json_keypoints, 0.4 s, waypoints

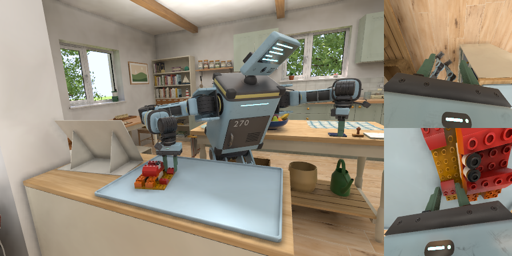R 256 -498 36, 0 0 -100, -45 -89 0, 35. L 409 320 152, 1 1 -100, 57 -82 0, 60. Base. Camera 1125 -618 407, -95 25 -21, 27 96 -5
{"right": {"points": [255.9, -498.7, 155.7, 268.2, -473.8, 35.8, 243.8, -522.8, 35.6]}, "left": {"points": [408.4, 318.5, 271.6, 431.9, 287.1, 151.5, 386.4, 352.4, 151.8]}, "base": [0.0, 0.0, 0.000]}

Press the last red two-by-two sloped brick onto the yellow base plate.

{"right": {"points": [261.2, -491.8, 233.4, 273.5, -467.1, 113.5, 249.1, -515.9, 113.3]}, "left": {"points": [408.3, 318.6, 271.6, 431.8, 287.2, 151.4, 386.3, 352.5, 151.8]}, "base": [-0.1, -0.1, 0.000]}
